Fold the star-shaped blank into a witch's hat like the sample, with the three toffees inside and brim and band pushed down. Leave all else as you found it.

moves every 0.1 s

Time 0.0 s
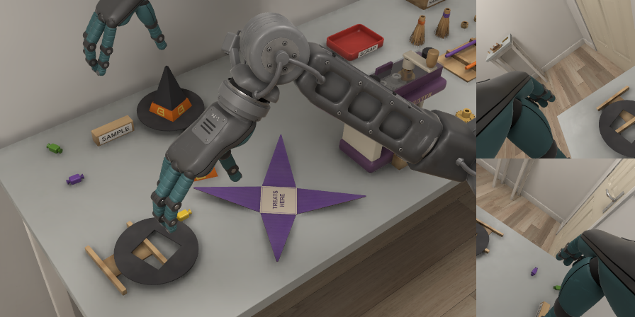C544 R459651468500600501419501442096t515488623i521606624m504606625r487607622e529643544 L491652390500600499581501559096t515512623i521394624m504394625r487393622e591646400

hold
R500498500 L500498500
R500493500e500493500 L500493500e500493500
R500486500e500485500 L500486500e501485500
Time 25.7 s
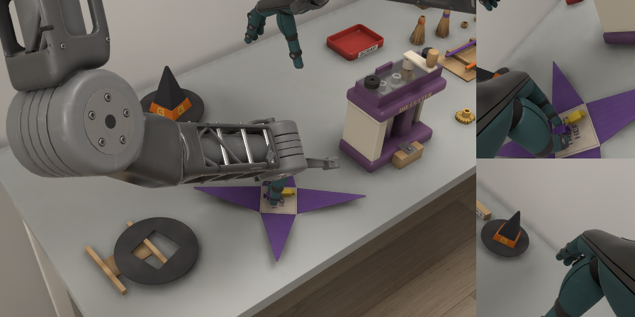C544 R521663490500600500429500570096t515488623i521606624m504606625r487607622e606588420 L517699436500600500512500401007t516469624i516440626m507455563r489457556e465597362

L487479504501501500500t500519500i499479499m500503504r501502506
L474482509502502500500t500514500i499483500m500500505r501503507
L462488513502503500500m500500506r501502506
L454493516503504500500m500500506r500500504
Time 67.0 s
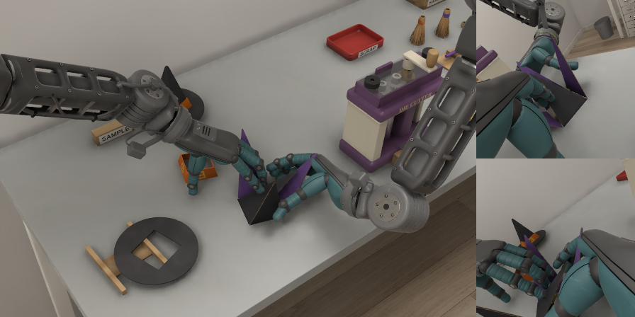C544 R521696436409542506506500600096t515475615i521589626m504592625r488591622e596605443 L498698437518598498402518509096t515512623i521394624m504393625r485394622e411601398

Rt500491494i500508499m500506500
R501500501t500498499
Rt500508505
Rt500510506i500501500m500499500r500499500
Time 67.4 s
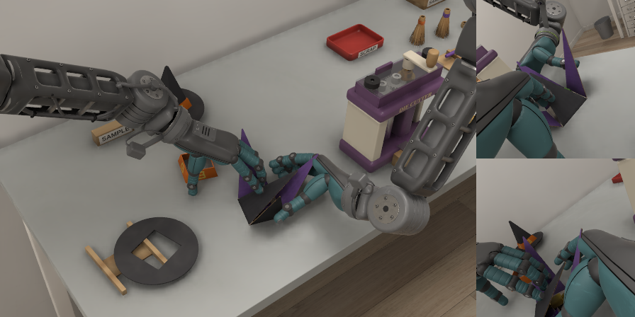C544 R521696436410542507508500600096t515473615i521597626m504597625r488598622e596605442 L498698437518598498402518509096t515512623i521394624m504393625r487393622e411601398

Ri500496500m500495500r500495500
hold
Ri500496500m500496500r500496500
hold
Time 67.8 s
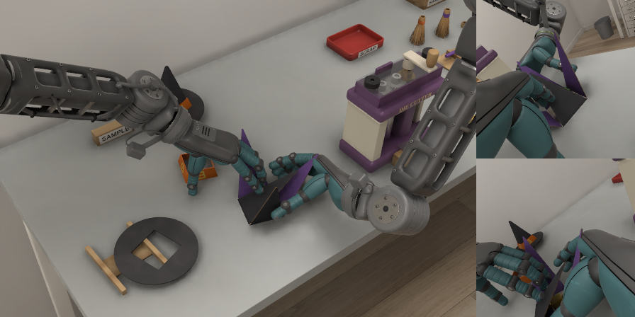C544 R521696436410542507508500600096t515480619i521592626m504592625r488593622e596605442 L498698437518598498402518509096t515512623i521394624m504394625r487393622e411601398

Rt500496499
Rt500495497i500496500m500498500
Rt500497499i500499500m500499500
Rt500508505
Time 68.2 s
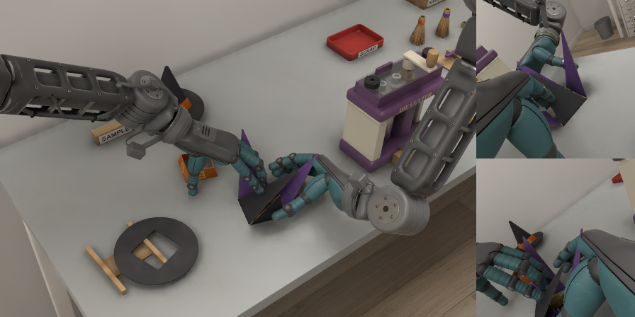C544 R521696436410542507508500600096t515476617i521590626m504591625r488592622e596605442 L498698437518598498402518509096t515512623i521394624m504394625r487393622e411601398

Rm500501500
Rt500508504
Rt500515504
Rt500514503
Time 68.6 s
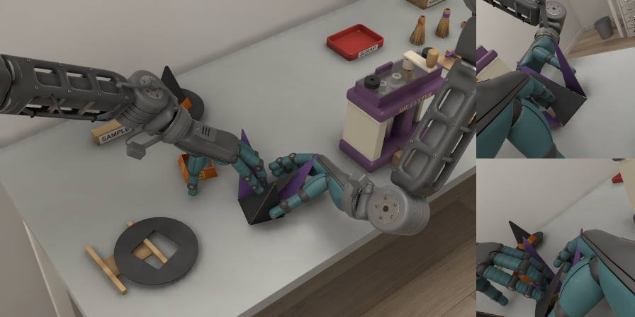C544 R521696436410542507508500600088t515488623i521591626m504591625r488592622e596605442 L498698437518598498402518509096t515512623i521394624m504394625r487393622e411601398

hold
Rt500505500
Rt500503500
Rt500504500
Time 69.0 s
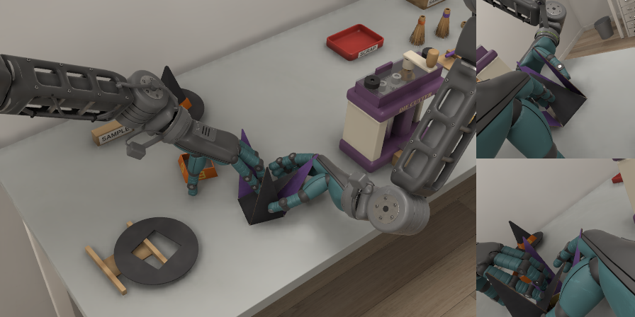C544 R521696436410542507508500600077t515499625i521591626m504591625r488592622e596605442 L498698437518598498402518509096t515512623i521394624m504394625r487393622e411601398

Rt500502500i500499500m500499500
Rt500506501i500497500m500498500
Rt500510501i500494500m500497500
Rt500511500
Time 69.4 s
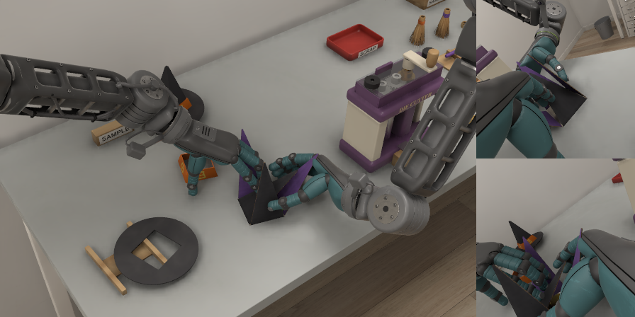C544 R521696436410542507508500600071t515503625i521589626m504590625r488592622e596605442 L498698437518598498402518509096t515512623i521394624m504394625r487393622e411601398

Rt500497499i500504500m500502500
hold
hold
R498500500t500494500i500505500m500505500r500504500
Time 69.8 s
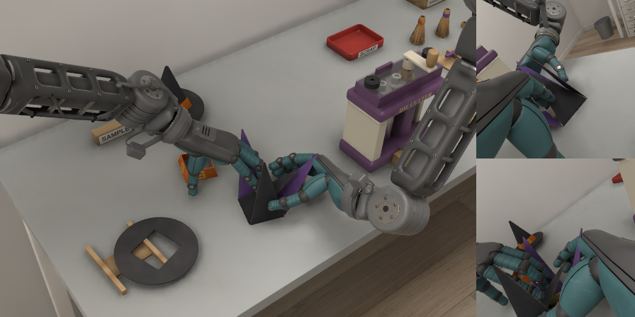C544 R521696436410542507508500600073t515503624i521591626m504591625r488592622e596605442 L498698437518598498402518509096t515512623i521394624m504394625r487393622e411601398

R495500500500498500500m500504500 L501501500
R492500500500496500500
R492500500500495500500
R491500499500493500500 L500501500
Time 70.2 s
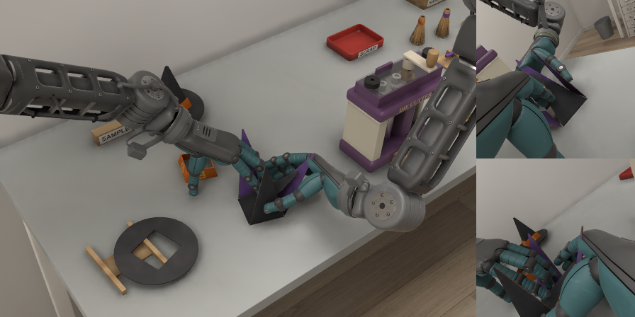C544 R518696436409542503503500600081t515498625i521595626m504595625r488596622e596605444 L498698437518598498402518509096t515512623i521394624m504394625r487393622e411601398

R492500499501491500500e502502514 L501501500
R493500500501490500500
R492500499500489500500i501500500 L501500500
R492500497499489500500 L501500500i500498499
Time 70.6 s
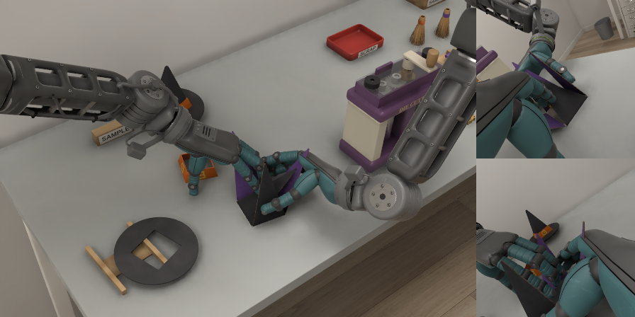C544 R516696435410542490489500599082t515498625i521595626m504596625r488596622e597606450 L498698437518598498402518509096t515512623i522396625m504394625r487393622e411601398

R493499496500489500500t500503500i500499500 L502499500i499498499
R493499496500490500500t500507501i500497500m500497500r500495500 Li499497499
R495500496500493500500 L502500501
R496499497500496500500t500506500i500497500m501496500r500495500 L502500502i497495498
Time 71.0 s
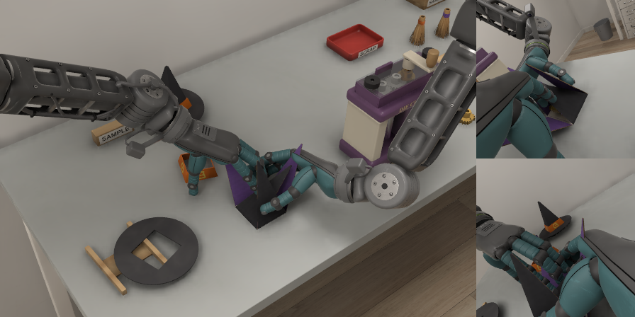C544 R514696435412542479477500597076t515503625i521593626m503596625r488592622e598606455 L498697437518598498402518510096t516512623i523396625m504394625r487393622e411601398

Rm501496500
Rt500501499r500498500 Li496496498
Rt500499500i500501500 Li496496498
Li495497498
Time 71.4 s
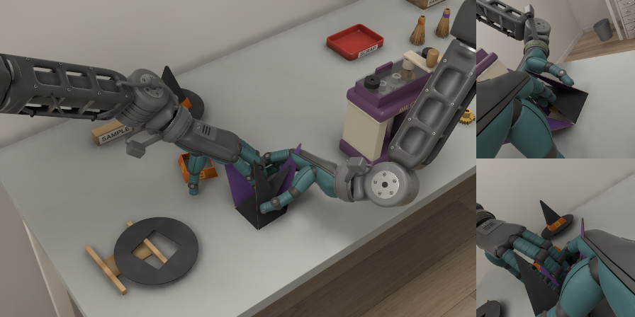C544 R514696434412542478475500597073t515505625i521591626m504595625r488589622e599606455 L498697436518598498402518510096t516512623i523395624m504394625r487393622e410601398

Rt500503500i500499500 L502495502
L503488502i495500500
Rt500505500i500497500m500496500r500498500 L504480501i497502501
R499501500t500505500i500495500m500495500r500496500 L504474500i501503501
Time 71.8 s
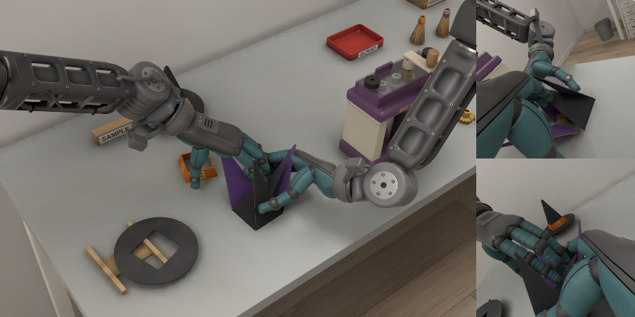C544 R513696434412542477475500597069t515507625i521591626m504593625r488589622e598606455 L499692437518598498402518509096t516512623i518393623m504394625r487393622e409600397

Rt500507500i500494500m500494500r500496500 L505475500i503501501
R500501500500499500500t500507500i500495500m500495500r500496500 L505481499e494495499
R500501500t500508500i500495500m500494500r500496500 L504489499
Rt500509499i500495500m500494500r500498500 L502495500
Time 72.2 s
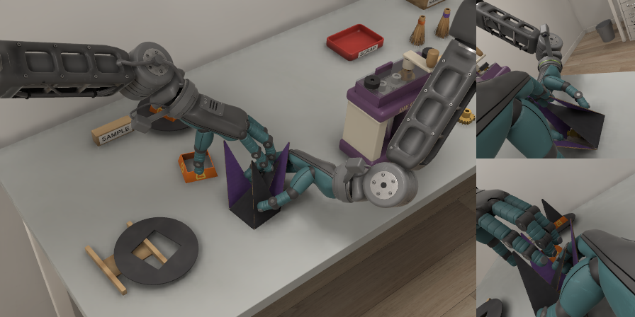C544 R513696434412542477474500597059t516511625i521584626m504588625r488585622e598606455 L501684437517598499402518509096t516512623i521394624m504394625r487393622e406598396

Rt500510499i500495500m500494500 L501498500
Rt499510499i500495500m500493500r500498500 L501499500
Rt498510499i500496500m500492500
R499501500500499500500t498511499 L501500500
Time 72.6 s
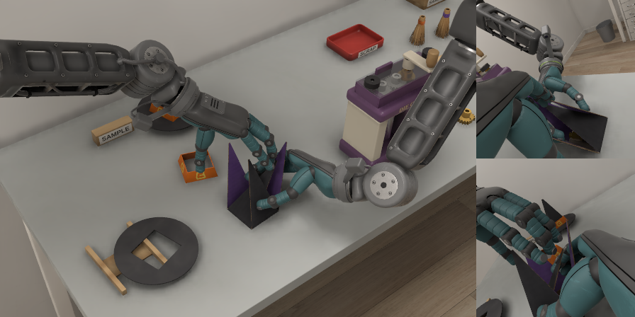C544 R513696434412542477474500597050t516515624i521578626m505584625r488585622e598606455 L502683437518598498402518509096t516512623i521394624m504394625r487393622e406598396

Rt498511499i500496499m499493500r500496500
hold
Rt498511498m499493499 L500500500
Rt498511498i500498500
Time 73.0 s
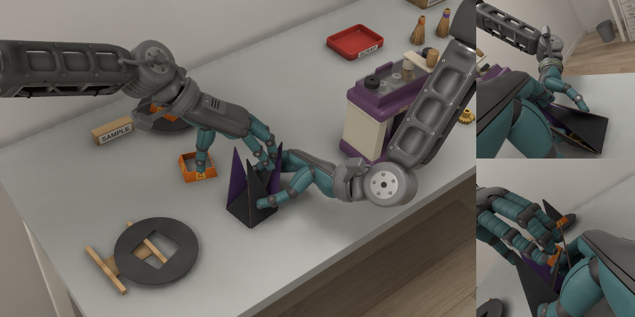C544 R513696434412542476474499596046t517516625i521574625m504582625r488585622e598606455 L502683437518598498402518509096t516512623i521394624m504394625r487393622e407598396

hold
hold
hold
Rt499505499m500497500r500498500
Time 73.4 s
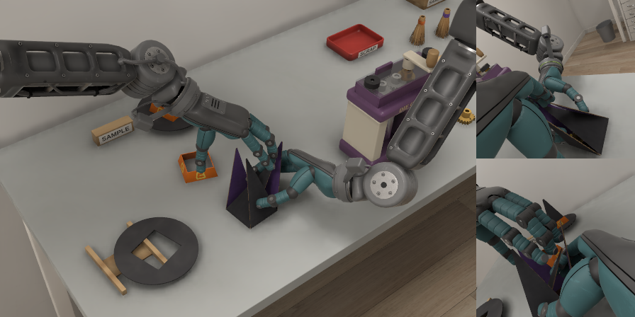C544 R513696434412542476473499596044t517517624i521572625m504581625r488585622e598606455 L502683437518598498402518509096t516512623i521394624m504394625r487394622e407598396

Rt500499500m500500501r500499500 L499501500
Rt500498500i500503500m500502500r500502500 L498502500
Rt500496500i500505500m500505500r500505500 L497502500
R500500499t499490500i500514500m500511499r500510500 L497502500
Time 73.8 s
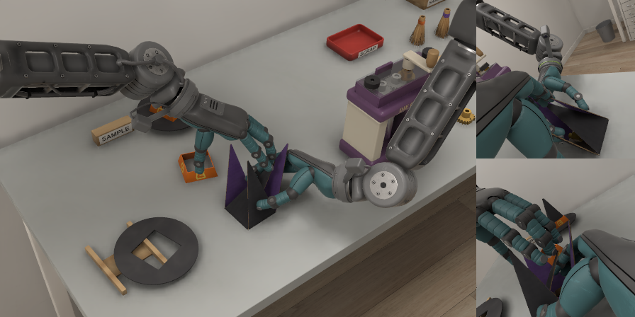C544 R513696434412542476473499596052t517514624i521576625m504585625r488588622e598606455 L501684437518598498402518509096t516512623i521394624m504394625r487393622e407598396

R501500500500501500500t499483500i500520501m500516500r500515500 L498503501
Rt499487500r500509500 L498504501
R500499500i500509500m500505500r500500499 L497506500
Rt499498500m500497500 L497509500
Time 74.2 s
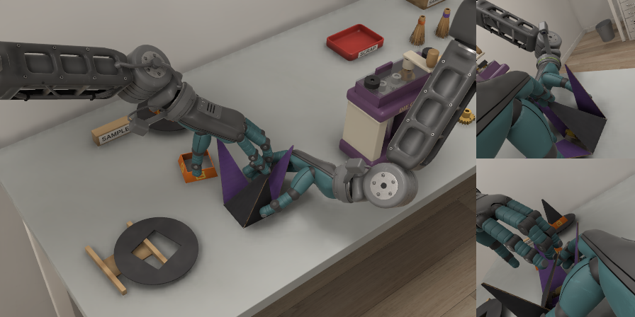C544 R513696434412542477474499597082t516499624i521594626m504598625r488597622e598606455 L500686437517598498402518509096t516512623i521394624m504394625r487393622e407598396

L498511500
R501500500 L498512500
L497512500
R501500500500501500500 L497513500
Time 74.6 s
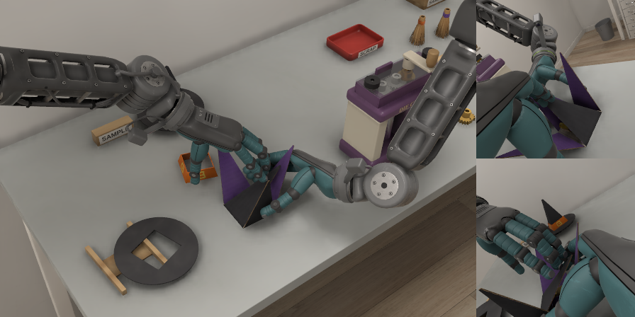C544 R514696434412542477474499597082t515498624i521595625m504595625r488595621e598606455 L499691437518598498402518509096t516512623i521394624m504394625r487393622e408599397

L498514500
R499500500 L499513500
R498499500 L499513500m499500501
R495498499 L499512499
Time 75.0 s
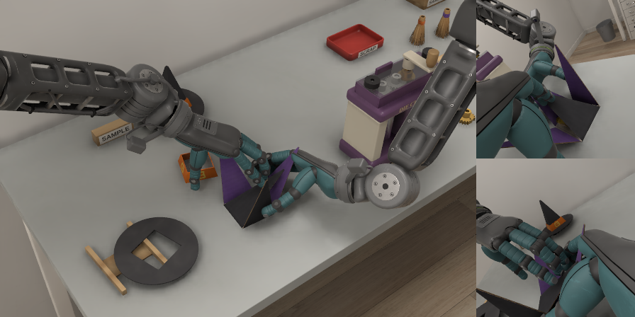C544 R514696434412541478475500597082t515498624i521595625m504595625r488595621e598606455 L499695437520598499402520509096t516512623i521394624m505392623r487393621e410600398

R493498499 L499511499
R491498498 Lm498502503
R490498498
R490498498 Lm497502504
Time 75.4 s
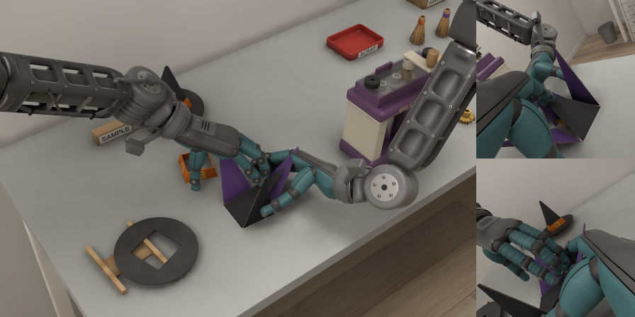C544 R514696434411541478476500597082t515498624i521595625m504595625r488595621e597606454 L499695437522598499403522509096t515512623i521394624m506393624r487393621e410600398

R490499498 Lm497502504
R490499498 Lm496502504
hold
hold
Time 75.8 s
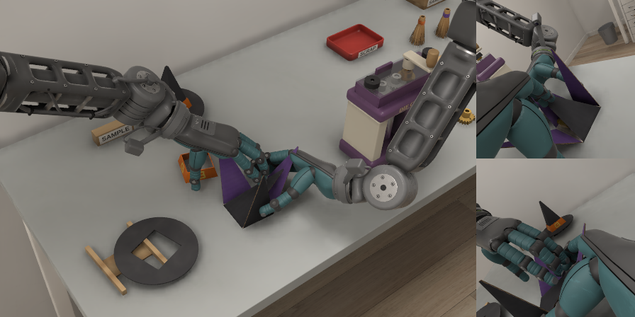C544 R514696435411540478476500597082t515498624i521595625m504595625r488595621e597606454 L499694437523597499403523509096t515512623i521394624m505394625r487393621e409600398

Rt500502500m500498500r500497500 L500504499m496501503
Rt500512500m500488500r500487500 L501496498
L503486499
Rt500511500m500488500r500488500 L505478500m497496500
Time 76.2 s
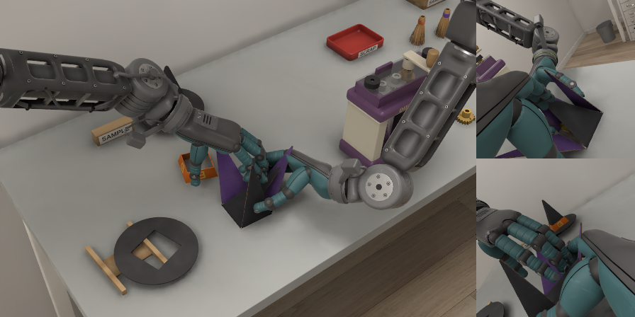C544 R511696434411541478475500597066t515508625i521595625m504584625r488584621e597606454 L499690437519598499402519509096t515512623i521394624m502396628r487393621e408600397

R498501500500499498500t500510500m500488500r500488500 L506477500m499496499
Rt500510500m500488500r500488500 L505482499m502498498
R500501500500499499500t500510500m500488500r500488500 L503490500m503499498
Rt500509500m500488500r500489500 L502495500
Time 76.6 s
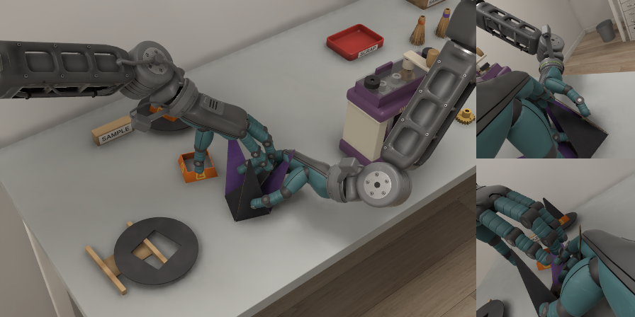C544 R511696434412542477474500597050t515518625i521595625m504571626r488571621e597606455 L501684437518598499402518509096t516512623i521394624m503394626r487393621e407598396

Rt500509500m500495500r500495500 Lm501500499
Rt500510500m500496500r500496500 L501500499
R500501500500499500500t500501499i500497500m500500499r500509500 L501500499
Rt500504498i500495501m500499499 L502500500
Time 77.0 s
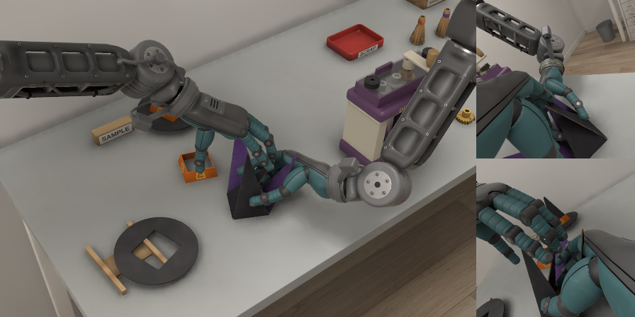C544 R511696434413542476474500596039t515525625i521594625m504565625r488568622e597606455 L501683437517598498402518509096t516512623i521394624m504394625r487393621e407598396

Rt500506497i500493501m500499499
Rt500509498i500492500m500495499r500498499
Rr500498500
hold
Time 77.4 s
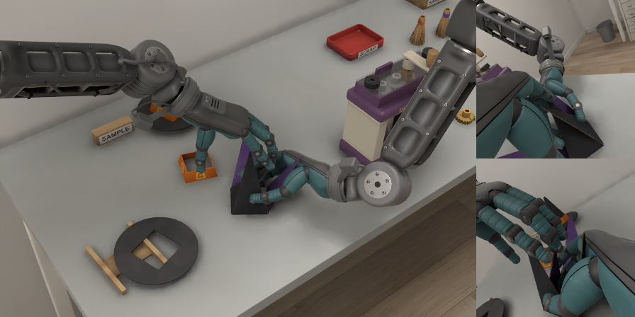C544 R511696434413542476473500596027t516530623i521585626m504561624r488574621e597606455 L502683437518598498402518509096t516512623i521394624m504394625r487393621e407598396

Rt500506499i500497500m500497500
Rt500506499i500497500m500497500
Rt500507499i500497500r500498499
Rt500507499i500497500m500497500
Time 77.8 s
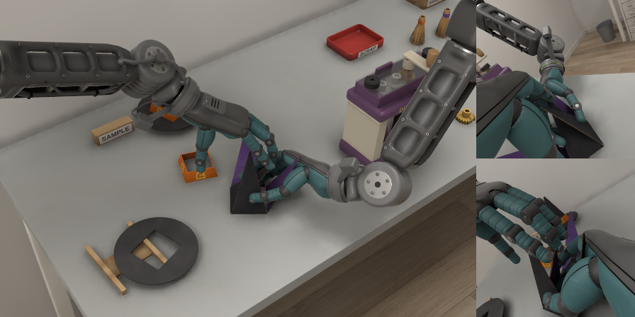C544 R511696434413542476473500596022t516532623i521582626m504557624r487574622e597606455 L502683437518598498402518509096t516512623i521394624m504394625r487393621e407598396

Rt500508498
R500500500i500497500m500497500r500499500 L500500500
Rt500506498
Rt500504499i500499499r500499500
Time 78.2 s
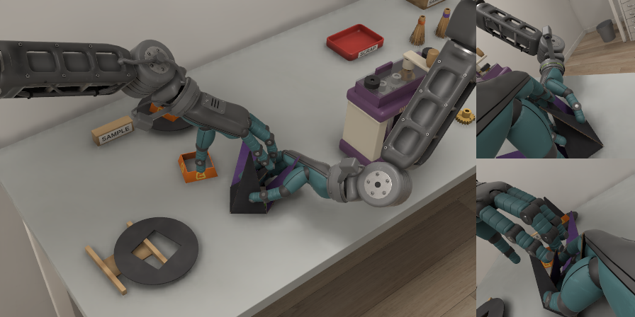C544 R511696434413542476473500596019t516533623i521581626m504554624r487575621e597606455 L502683437518598498402518509096t516512623i521394624m503394625r487393621e407598396

Rt500505499 Lm501499500
hold
Ri500498500
Lm501500500
hold
hold
Rm500499500 Lm501500500
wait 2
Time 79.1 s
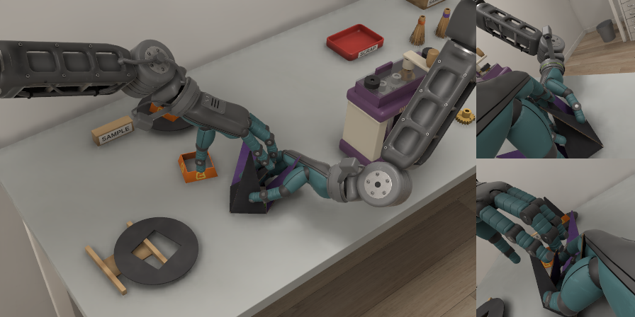C544 R511696434413542476473500596018t516533624i521580625m504553624r487575621e597606455 L502683437518598498402518509096t516512623i521394624m504393625r487393621e407598396

hold
Rt499506499
hold
hold
Ri499497500m500499500
